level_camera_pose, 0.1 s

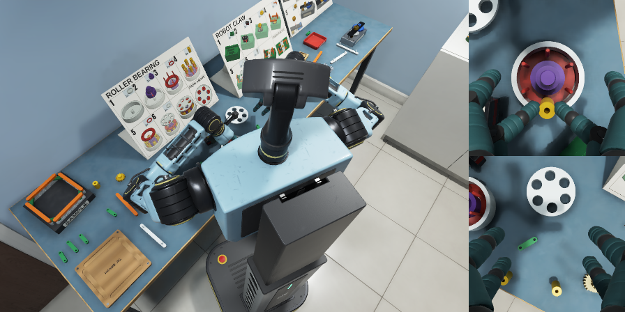R 110 900 843, -40 91 9, 21 0 98, 84, tips 19 -50 131, 19 50 131, -19 49 131, -19 -49 131. L -15 958 691, 32 91 27, 64 0 -77, 105, tips 19 66 131, 19 -55 133, -19 -15 130, -19 15 130. Base. Camera 1030, 0 84 54, 100 0 0
R527725461460591509521500598084t500500500i500500500m500500500r500500500 L496739423532591527564500423105t500500500i500500500m500500500r500500500 B500500500

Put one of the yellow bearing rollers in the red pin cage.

Rm500501500 L496741423532591527564500423105m500513494r500487494
